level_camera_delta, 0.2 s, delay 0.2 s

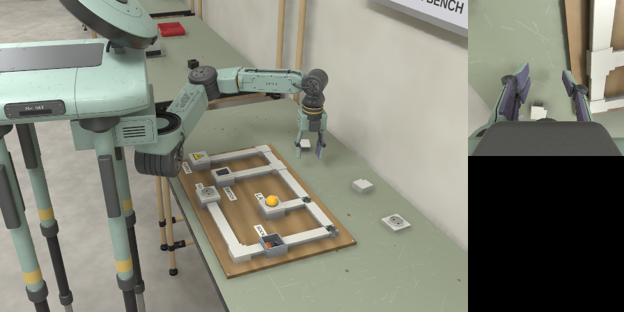R 248 809 1366, 0 100 -1, -99 0 -12, 57. Base. Camera 876, 0 52 86, 100 0 0

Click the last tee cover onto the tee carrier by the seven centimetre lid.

R502503607501511500500 B500500500
